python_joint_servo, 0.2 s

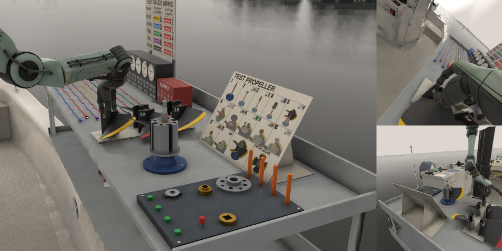R joints -65 34 60 36 -80 -71, 235 628 994, -2 3 -100, -69 72 3, 60, tips 22 48 147, 29 71 148, 5 184 122, -17 75 146. Torso joints 832. Base. Camera 982 -694 1466, -29 90 -33, 95 31 1
arm.servo_j([-1.128, 0.600, 1.042, 0.637, -1.400, -1.240])
arm.gripper.move(0.060)
arm.move_thumb(0.022, 0.048, 0.147)
arm.move_index(0.029, 0.071, 0.148)
arm.move_middle(0.005, 0.184, 0.122)
arm.move_ring(-0.017, 0.075, 0.146)
torso.move(0.832)
base.move(0.000, 0.000, 0.000)

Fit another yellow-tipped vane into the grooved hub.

arm.servo_j([-1.130, 0.599, 1.122, 0.633, -1.464, -1.196])
arm.gripper.move(0.045)
arm.move_thumb(0.023, 0.082, 0.129)
arm.move_index(0.027, 0.051, 0.139)
arm.move_middle(0.005, 0.183, 0.122)
arm.move_ring(-0.017, 0.069, 0.146)
